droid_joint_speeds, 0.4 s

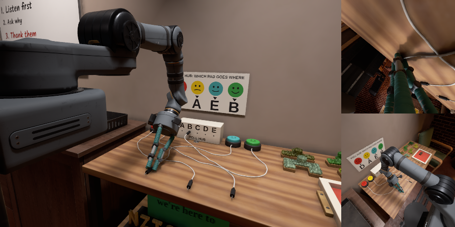R joints 14 -15 77 88 -19 71 -109, 385 -32 20, -71 1 -71, 71 -1 -71, 15. Torso joints 838. Base. Camera -139 -351 356, 88 41 -24, 43 -90 2

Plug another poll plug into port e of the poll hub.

[0.00, 0.00, -0.04, 0.03, -0.01, 0.02, -0.01, 1.00, 0.000, 0.000, 0.000, 0.000]
